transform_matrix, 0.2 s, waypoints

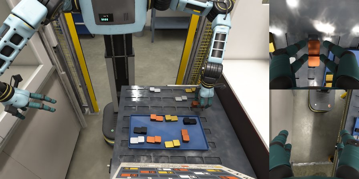R 490 -323 235, -27 21 -94, -2 97 23, 112, tips 19 -66 131, 19 66 131, -19 66 131, -19 -66 131. L 386 431 73, 0 5 -100, 100 -6 0, 36, tips 19 27 131, 19 -26 131, -19 -20 131, -19 20 130. Base. Camera 910 37 721, -71 5 -70, 8 100 -1
right matrix: -0.962 -0.016 -0.273 0.490 -0.077 0.974 0.214 -0.323 0.262 0.227 -0.938 0.235; gripper: 0.112; thumb: 0.019 -0.066 0.131; index: 0.019 0.066 0.131; middle: -0.019 0.066 0.131; ring: -0.019 -0.066 0.131
left matrix: 0.063 0.998 -0.001 0.386 0.997 -0.063 0.049 0.431 0.049 -0.004 -0.999 0.073; gripper: 0.036; thumb: 0.019 0.027 0.131; index: 0.019 -0.026 0.131; middle: -0.019 -0.020 0.131; ring: -0.019 0.020 0.130
base: 0.000 0.000 0.000

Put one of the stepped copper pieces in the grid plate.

right matrix: -0.962 -0.016 -0.272 0.490 -0.077 0.974 0.214 -0.324 0.262 0.227 -0.938 0.235
left matrix: 0.105 0.994 -0.002 0.381 0.993 -0.105 0.053 0.437 0.053 -0.008 -0.999 0.056; gripper: 0.037; index: 0.019 -0.026 0.132; middle: -0.019 -0.007 0.126; ring: -0.019 0.006 0.125
